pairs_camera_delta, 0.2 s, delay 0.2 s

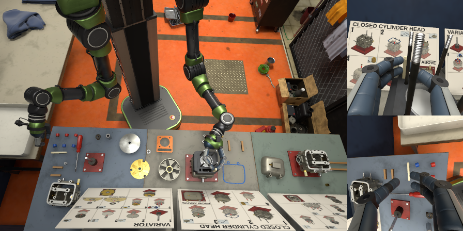R -606 113 924, -29 59 75, -6 -80 60, 20, tips 0 -19 146, 12 17 147, -12 18 147. L 187 234 893, -2 92 -40, -100 -2 -2, 5, tips 0 11 144, 12 -11 146, -12 -10 146. Base. Camera 1080, 4 -41 -91

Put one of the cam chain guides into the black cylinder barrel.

R: position x=+0 y=+0 z=+0 grip=+1 thumb thumb_x=+0 thumb_y=+0 thumb_z=+0 index index_x=+0 index_y=+0 index_z=+0 middle middle_x=+0 middle_y=+0 middle_z=+0 | L: position x=+0 y=+2 z=+4 grip=-5 thumb thumb_x=+0 thumb_y=-3 thumb_z=-1 index index_x=+0 index_y=+3 index_z=-1 middle middle_x=+0 middle_y=+4 middle_z=-1 | base forward=+0 left=+0 turn_left=+0.0
